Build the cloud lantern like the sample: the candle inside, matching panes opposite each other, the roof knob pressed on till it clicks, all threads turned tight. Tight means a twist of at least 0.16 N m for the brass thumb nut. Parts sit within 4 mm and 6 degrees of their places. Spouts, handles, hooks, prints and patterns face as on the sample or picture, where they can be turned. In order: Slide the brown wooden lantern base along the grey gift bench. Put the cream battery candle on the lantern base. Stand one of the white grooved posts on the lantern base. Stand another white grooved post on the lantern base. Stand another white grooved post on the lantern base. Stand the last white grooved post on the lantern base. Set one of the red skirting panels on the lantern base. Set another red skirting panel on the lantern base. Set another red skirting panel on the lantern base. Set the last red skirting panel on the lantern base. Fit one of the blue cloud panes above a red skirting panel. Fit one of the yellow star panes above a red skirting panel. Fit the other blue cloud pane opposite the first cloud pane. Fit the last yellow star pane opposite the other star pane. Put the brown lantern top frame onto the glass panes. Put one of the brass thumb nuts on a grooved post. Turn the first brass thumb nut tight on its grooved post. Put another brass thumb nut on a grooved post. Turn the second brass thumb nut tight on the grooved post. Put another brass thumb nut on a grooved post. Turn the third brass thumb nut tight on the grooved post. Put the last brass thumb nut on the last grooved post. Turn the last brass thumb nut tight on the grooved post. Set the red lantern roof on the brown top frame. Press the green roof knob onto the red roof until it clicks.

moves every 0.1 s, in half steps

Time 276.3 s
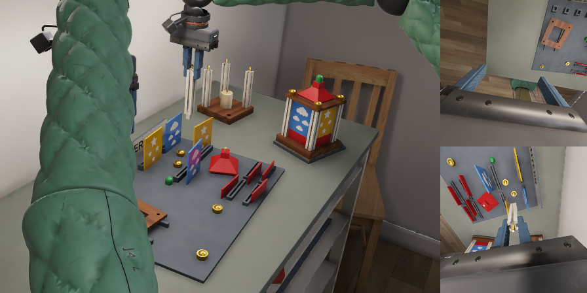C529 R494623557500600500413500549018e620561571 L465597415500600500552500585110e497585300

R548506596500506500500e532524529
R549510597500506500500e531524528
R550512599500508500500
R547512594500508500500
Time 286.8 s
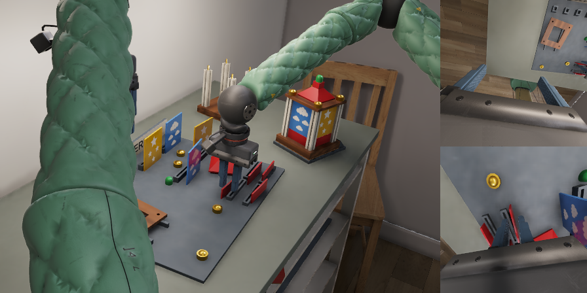C529 R521674509500600500413500550022e618571575 L465597415500600500552500585110e497585300

hold
R503498501500500500500
hold
hold
hold
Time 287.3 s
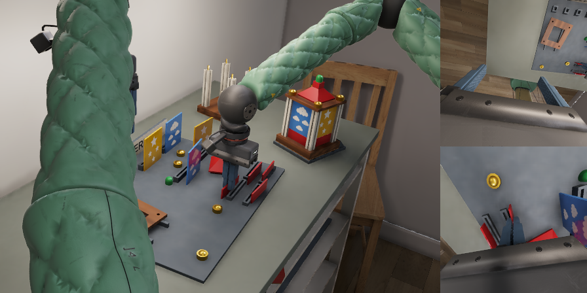C529 R521674509500600500413500550002e618571575 L465597415500600500552500585110e497585300

R503488501
R504474502e497492495
R504456517e509486499
R505442535502502499500e521486505
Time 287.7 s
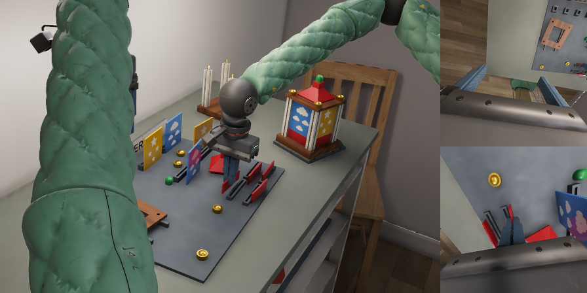C529 R521669510500600500413500550002e620568575 L465597415500600500552500585110e497585300

R508436558e532492512
R508434576502504499500e542492515
R508438591502504499500e546498517
R509444595502504499500e540502516
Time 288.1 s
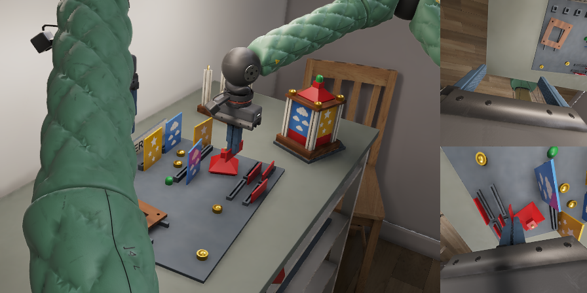C529 R522655525501600501414500552002e631565578 L466597415500600500552500585110e497585300

R508448601503504498500e537504516
R509452603e532504512
R510456600503504501500e529506511
R509454603504504499500e524506510
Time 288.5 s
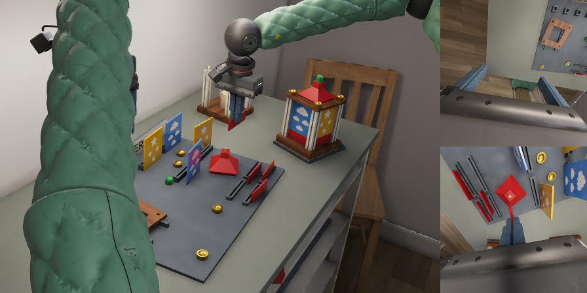C529 R523645547502600502416500554002e642565582 L465597415500600500552500585110e497586300

R510458604e518508509
R510460604502504499500e513510508
R510462604502504499500e509510506
R509464603503504498500e502508503
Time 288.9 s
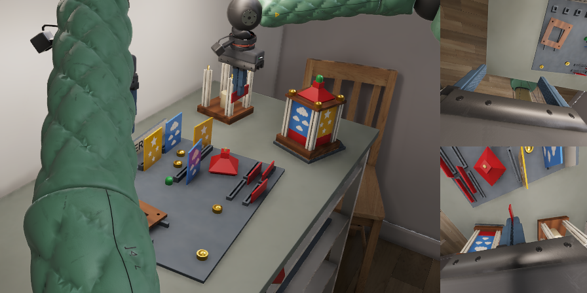C529 R525637570503600503417501556002e649566584 L465597415500600500552500585110e497585300

R510466607504504499500e498510504
R510468607504504499500e493510504
R510474604e488510503
R509478605502504499500e484512501
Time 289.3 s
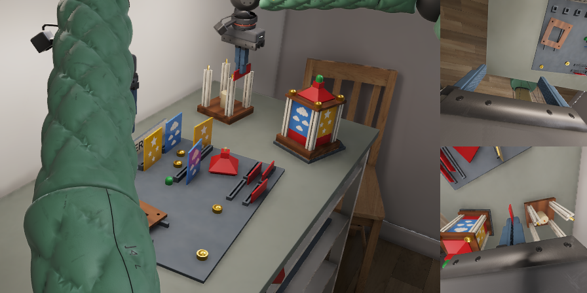C529 R526630594504600505419500558002e651567585 L466597415500600500552500585110e497585300

R509486605502504499500e477516501
R509496595503504498500
R508510576
R506524552
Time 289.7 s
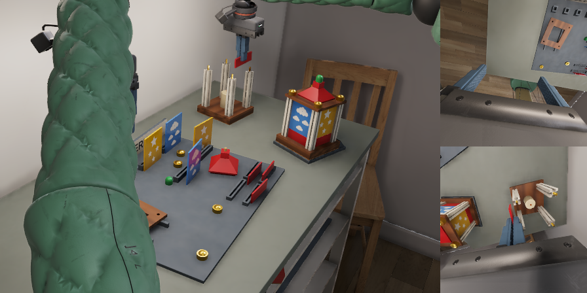C529 R528630614505600506421501561002e650570586 L465597415500600500552500585110e497585300

R505526528503500501500
R503518508
R502510499
hold
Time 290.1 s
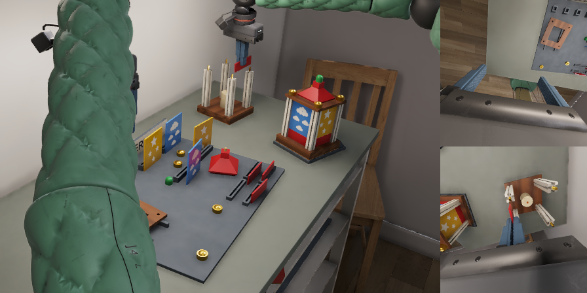C529 R528635618505600507420500561002e650573587 L466597415500600500552500585110e497585300

hold
hold
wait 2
R502496496
hold
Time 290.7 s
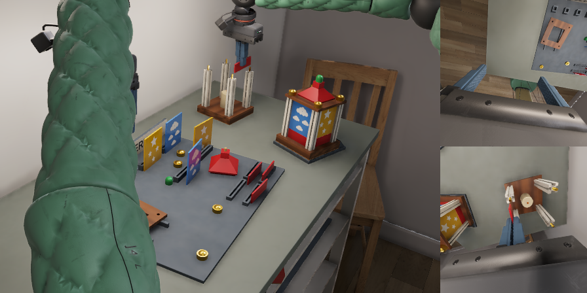C529 R528635618505600507420500561002e650573587 L466597415500600500552500585110e497585300

hold
hold
R502500499
R502504499
R500508500
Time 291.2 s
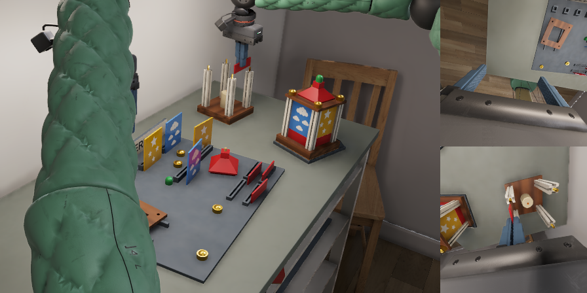C529 R528636618505600507420500561002e650573587 L466597415500600500552500585110e497585300

R501508502
R503508501
R503508501
R503508501
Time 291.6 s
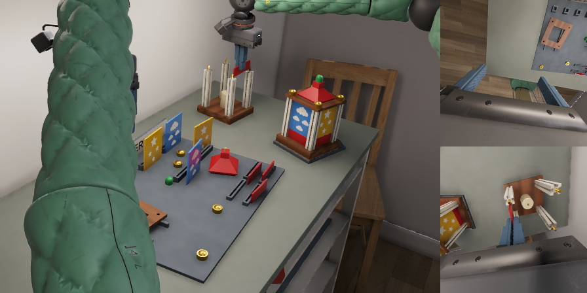C529 R527638618505600507421500561002e649574587 L466597415500600500552500585110e497585300

R502506499
R501506497
R499504496
R499504496
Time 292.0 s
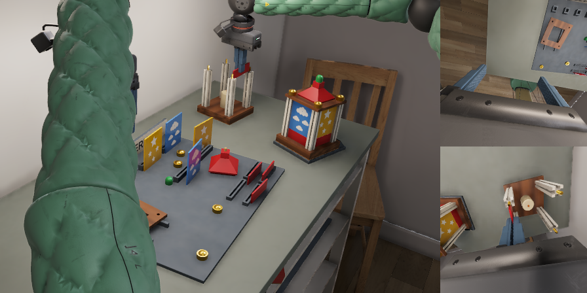C529 R527640618505600507421500561002e649575588 L466597415500600500552500585110e497585300

R501504494498502501500
R502506496497500502500
R503506501495500503500e486510500
R504508502493500504500e488512501
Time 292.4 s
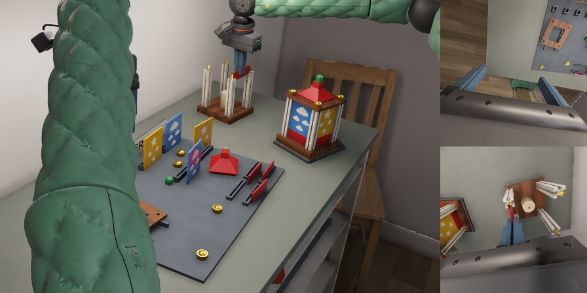C529 R527642618504600504421500561002e650576588 L466597415500600500552500585110e497585300

R504506502493500507500
R503508501493500507500
hold
hold
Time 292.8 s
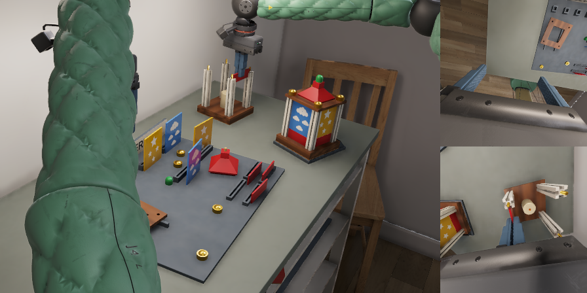C529 R527644618500600500421500561002e651578589 L466597415500600500552500585110e497586300

hold
R502504499
R503514498
R504530499
R503542501
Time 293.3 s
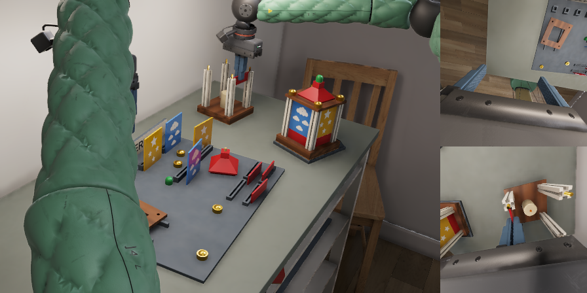C529 R527648618500600500421500561002e652580590 L466597415500600500552500585110e497586300

R503554501
R503558498e476526504
R503558498e478524503
R503554498e475524502
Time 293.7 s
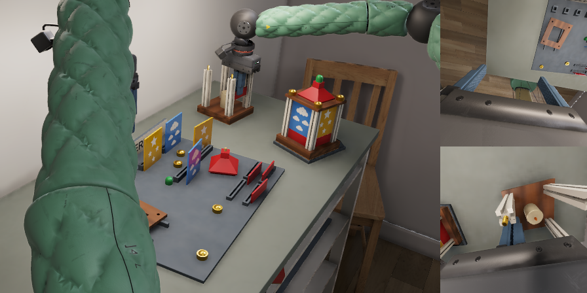C529 R528660618500600500421500561002e651584591 L466597415500600500552500585110e497585300

R503546498
R503534498
R503524498
R502514499e481528503
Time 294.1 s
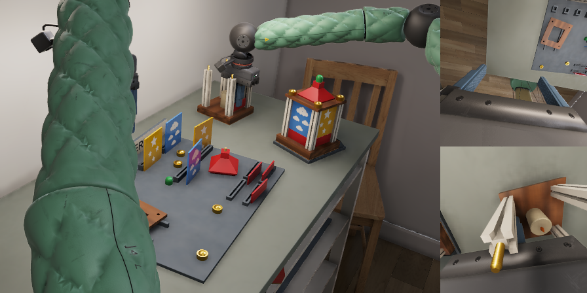C529 R528669618500600500421500561002e650587592 L466597415500600500552500585110e497585300

R502504499
hold
hold
R502500499500500500513
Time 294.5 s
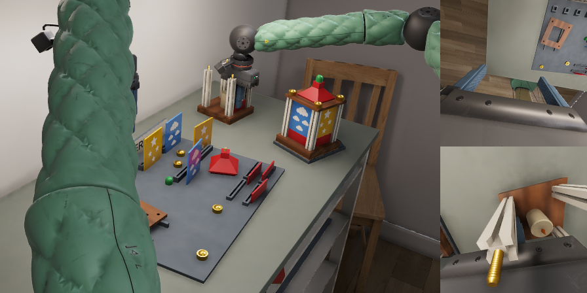C529 R528670618500600500421500561002e651589592 L466597415500600500552500585110e497585300

hold
hold
hold
hold
hold
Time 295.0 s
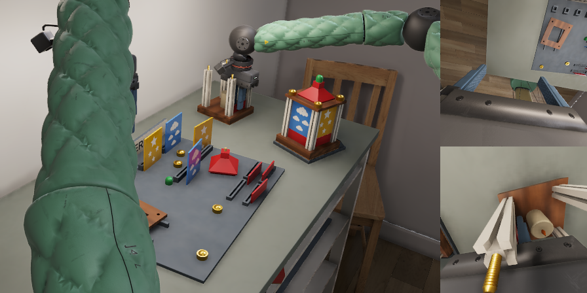C529 R528670618500600500421500561015e651589592 L466597415500600500552500585110e497585300

hold
R503486498
R502474499
R502452499
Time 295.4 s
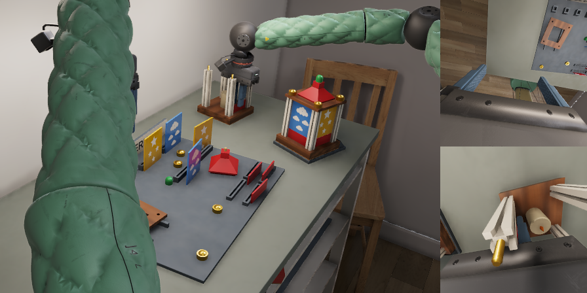C529 R528667618500600500421500561015e651589592 L466597415500600500552500585110e497585300

R502432499
R502410499
R503400498e482468488
R503402491e484466487
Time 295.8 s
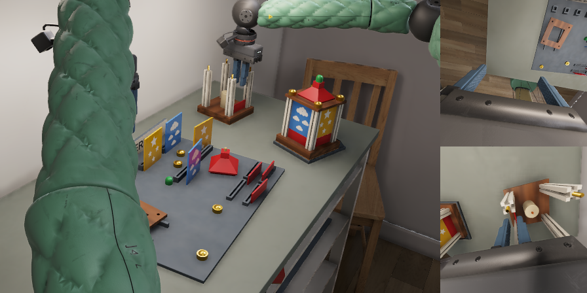C529 R528648618500600500421500561015e652582591 L466597415500600500552500585110e497585300

R503414479500500500507e485472488
R504436456500498500500e489478491
R507456435500496500500e493482493
R511476416e497486495
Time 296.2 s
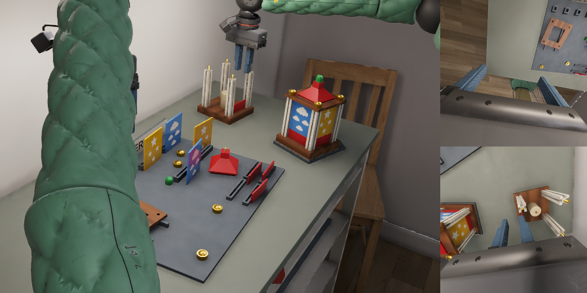C529 R529636607500600500420500560022e655576589 L466597415500600500552500585110e497586300

R512490400500498500500e498490497
R513502395499496498500e496496498
R513508395499496498500e491494497
R511510398500496500500e488494496
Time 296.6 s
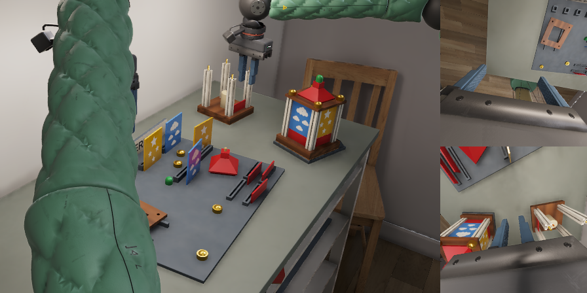C529 R531637584500600501418500558022e658573589 L466597415500600500552500585110e497585300

R510514394e485496496
R513516397498498501500e482496495
R512516400497496499500e477496494
R511518398e469496494
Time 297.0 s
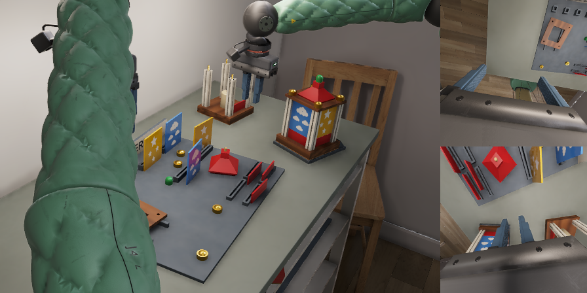C529 R533641562500600500417500556022e657571587 L466597415500600500552500585110e497586300

R511522398500496500500e467496494
R510524397e463494491
R512524400498496501500e460496491
R512524400497496499500e456496489
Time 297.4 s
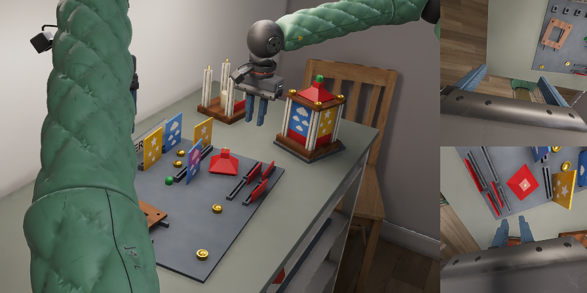C529 R535647540500600500415500553022e652569586 L465597415500600500552500585110e497585300

R512528400e451496488
R512532403500496500500e445498487
R511536406e442498486
R510542411498498501500e441504484
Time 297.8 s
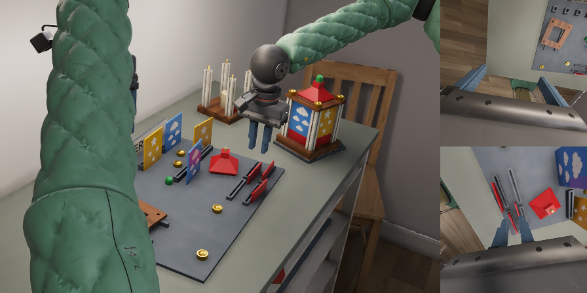C529 R537655518500600501414500551022e643567583 L465597414500600500552500585110e497585300

R510548418498496501500e438510484
R509550438e447514490
R509550456e451518492
R506538477
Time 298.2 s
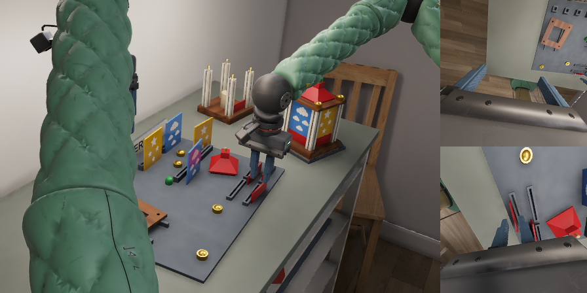C529 R538666506500600500413500550022e633568580 L465597415500600500552500585110e496585300

R504522495
R503510501
hold
R503496501500498500500
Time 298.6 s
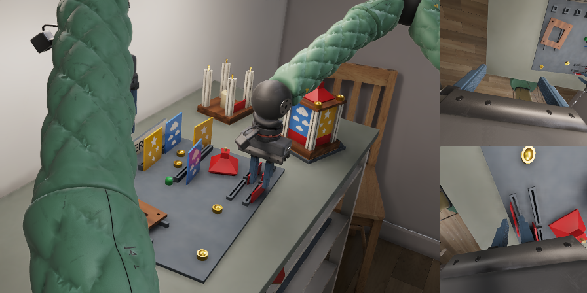C529 R538668506500600500413500550022e631569580 L465597415500600500552500585110e497585300

hold
hold
hold
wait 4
R504502502
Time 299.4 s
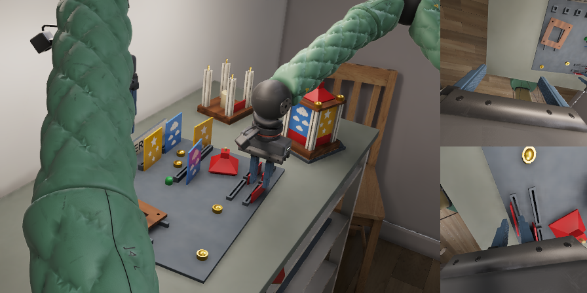C529 R538668506500600500413500549022e631569580 L465597415500600500552500585110e497585300

R504510502
R503518501
R500522500
R501518502
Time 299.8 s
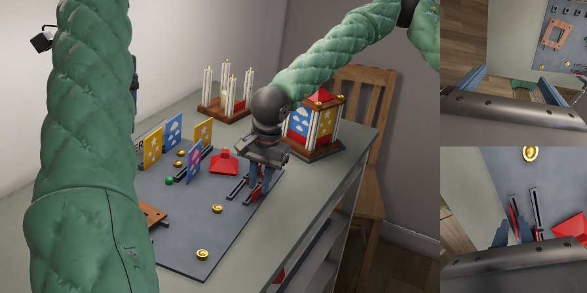C529 R538672506500600500413500549022e630571581 L465597415500600500552500585110e497585300

R503512501
R504506499
hold
hold
R503496501500500500478
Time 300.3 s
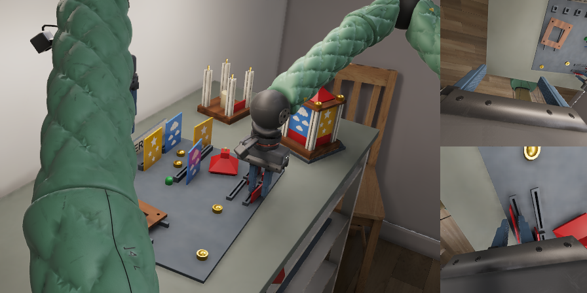C529 R538674506500600500413500549022e629573581 L465597415500600500552500585110e497585300

hold
hold
hold
hold
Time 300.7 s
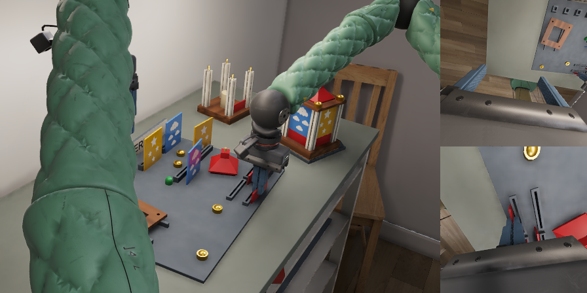C529 R538674506500600500413500549003e629572581 L465597415500600500552500585110e497585300

hold
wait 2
R503488501
R502476503e499492496
R506456508500502500500e511486498
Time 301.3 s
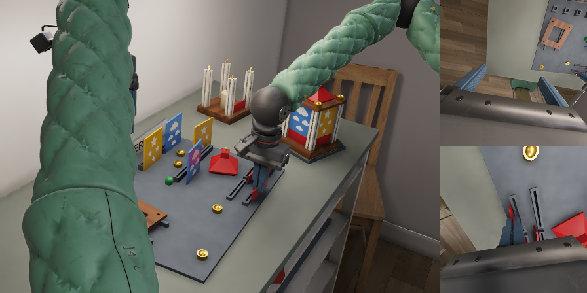C529 R538671506500600500413500549002e630571580 L465597415500600500552500585110e497585300

R507438517e523482502
R512422535500502500500e539480505
R514418553502502499500e549484508
R514426568502502499500e551492511
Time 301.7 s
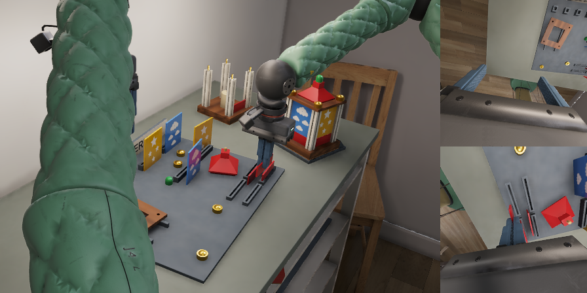C529 R540657513500600501414500551002e641566582 L466597414500600500552500585110e497585300

R512432579502504499500e552498513
R511442587e547504512
R505448593502502499500e538506510
R498454593503502498500e526508509
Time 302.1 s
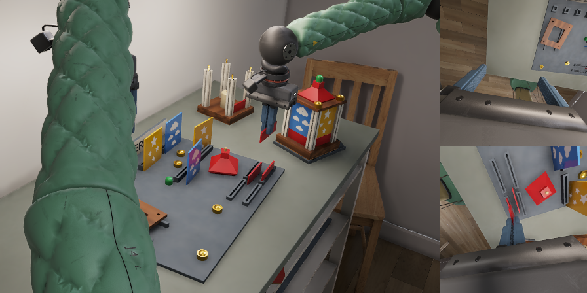C529 R542644532501600501415500552002e654566585 L466597415500600500552500585110e497585300

R495458595503504498500e519508507
R488462597e511508505
R483464596503502501500e502506503
R478468597503504501500e491506501
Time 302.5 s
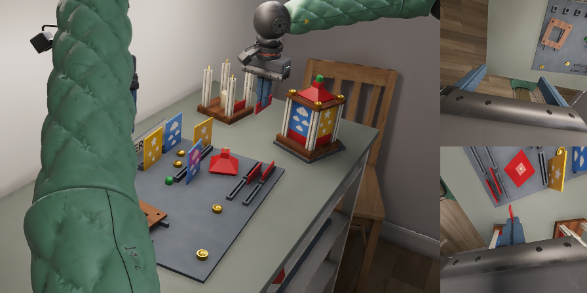C529 R539635553502600502416501554002e659567586 L465597415500600500552500585110e497585300

R475470594e481506501
R470474595502502499500e470506499
R467476595504502499500
R465478594504504499500
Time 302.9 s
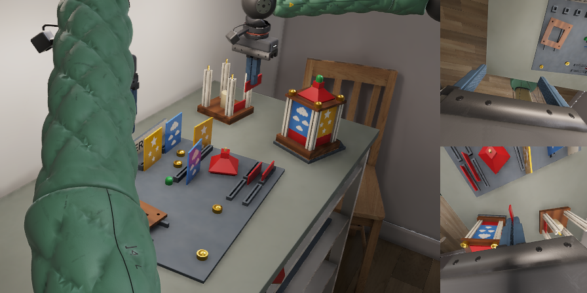C529 R532630574503600504417501556002e657567586 L465597415500600500552500585110e497585300

R462480593
R462484593503502501500e444506492
R460484595503502501500e437506489
R462486593503504501500e434510489
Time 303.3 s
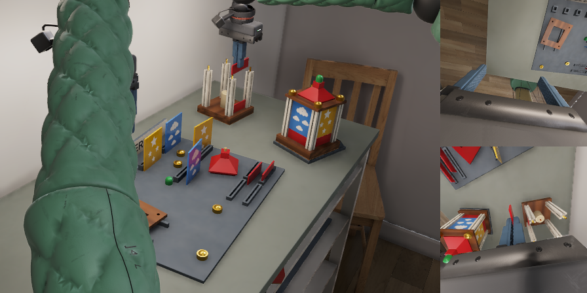C529 R523626595504600504418501558002e648568585 L465597415500600500552500585110e497585300

R462492593
R463494595504502499500
R466498596504502499500
R470508591
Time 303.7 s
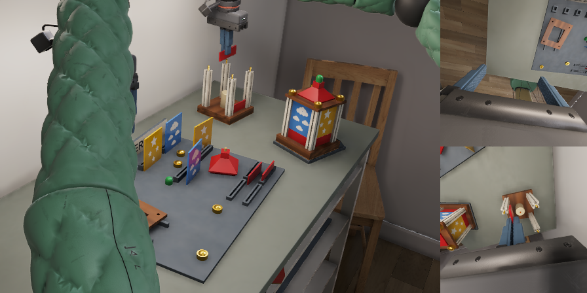C529 R514626616505600505420501560002e636572583 L465597415500600500552500585110e497585300

R473518586502502499500
R481526568503504498500
R489532544e443530488
R496528522e461526493
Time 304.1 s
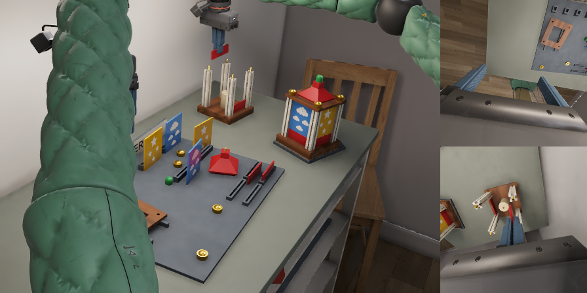C529 R510632631506600506421501561002e626577581 L465597415500600500552500585110e497585300

R501520509501500502500e473524496
R503510501e475518495
R503502498
hold
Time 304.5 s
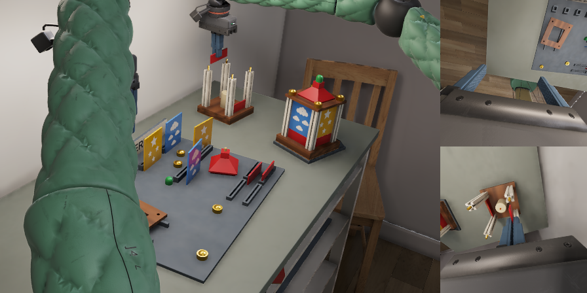C529 R509635632505600507421500561002e626578581 L466597415500600500552500585110e497585300

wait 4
R503496498
hold
hold
hold
R503500501
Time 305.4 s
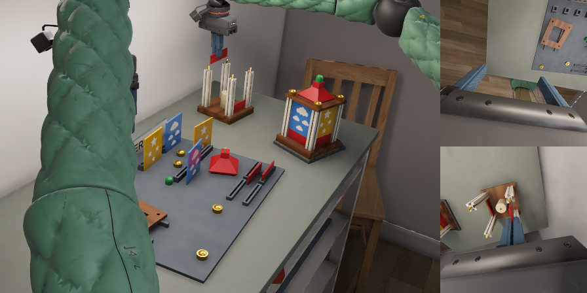C529 R509635632505600507421500561002e626578581 L465597415500600500552500585110e497585300

R502506499
R502508499
R503508501
R503508501
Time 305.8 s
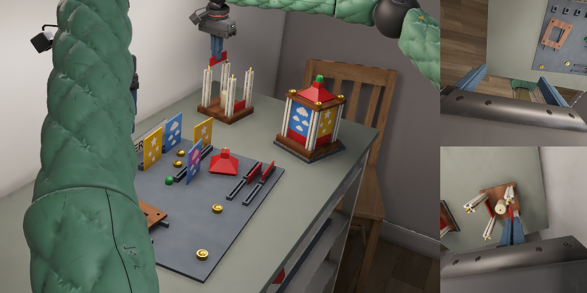C529 R509637632506600507421500561002e626579582 L465597415500600500552500585110e497585300

R504508499
R504508499
R503508501
R501506497
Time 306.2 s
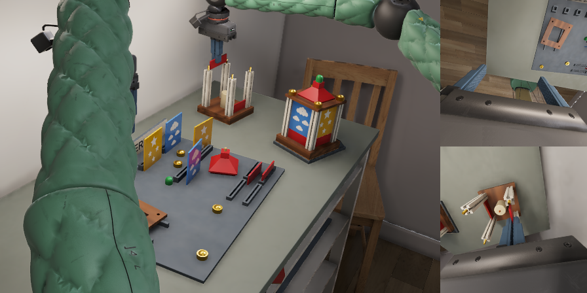C529 R509640632506600507421500561002e626580582 L466597415500600500552500585110e497585300

R499504496
R499502496
R502504496498500501500
R504506499497500502500
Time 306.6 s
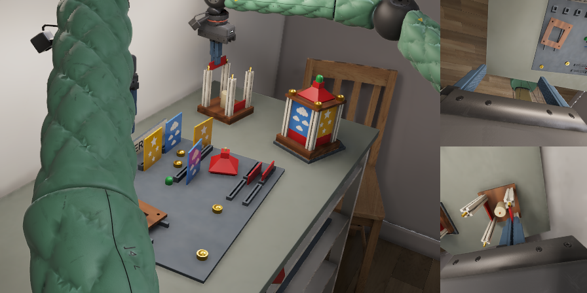C529 R509641632505600506421500561002e626581583 L465597415500600500552500585110e497585300

R506508501494500506500
R504508502494500506500
R504508502493500504500
R503508501493500504500
